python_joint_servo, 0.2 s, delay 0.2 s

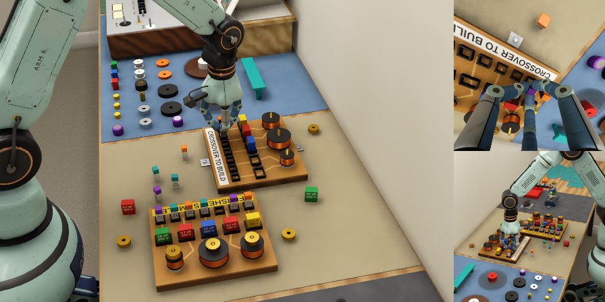R joints -22 18 109 -1 42 -65, 397 178 55, -3 5 -100, 5 100 5, 7, tips 0 -9 145, 11 6 146, -11 7 145. Torso joints 162. Base. Camera 224 -832 809, 14 77 -63, 98 -21 -5
arm.servo_j([-0.378, 0.318, 1.908, -0.020, 0.741, -1.139])
arm.gripper.move(0.007)
arm.move_thumb(0.000, -0.009, 0.145)
arm.move_index(0.011, 0.006, 0.146)
arm.move_middle(-0.011, 0.007, 0.145)
torso.move(0.162)
base.move(0.000, 0.000, 0.000)

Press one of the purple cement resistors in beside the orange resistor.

arm.servo_j([-0.379, 0.314, 1.911, -0.022, 0.741, -1.136])
arm.gripper.move(0.000)
arm.move_thumb(0.000, -0.006, 0.143)
arm.move_index(0.007, 0.003, 0.144)
arm.move_middle(-0.006, 0.004, 0.143)
